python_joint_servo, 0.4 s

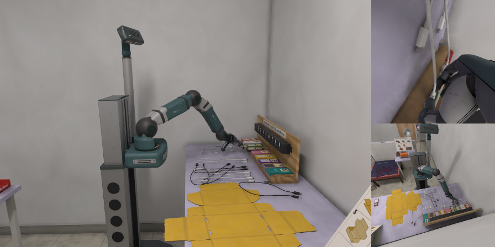R joints -38 61 83 -30 -71, 670 446 40, 87 -5 -50, 5 100 -1, 6, tips 18 30 106, 19 61 103, 6 42 72. Torso joints 590. Base. Camera 287 -1302 580, -2 98 -20, 100 1 -3
arm.servo_j([-0.666, 1.066, 1.451, -0.528, -1.245])
arm.gripper.move(0.006)
arm.move_thumb(0.018, 0.030, 0.106)
arm.move_index(0.019, 0.061, 0.103)
arm.move_middle(0.006, 0.042, 0.072)
torso.move(0.590)
base.move(0.000, 0.000, 0.000)

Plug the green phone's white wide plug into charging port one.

arm.servo_j([-0.679, 0.992, 1.495, -0.459, -1.191])
arm.gripper.move(0.013)
arm.move_thumb(0.017, 0.027, 0.107)
arm.move_index(0.017, 0.067, 0.108)
arm.move_middle(0.006, 0.043, 0.075)
base.move(0.000, 0.000, -0.001)
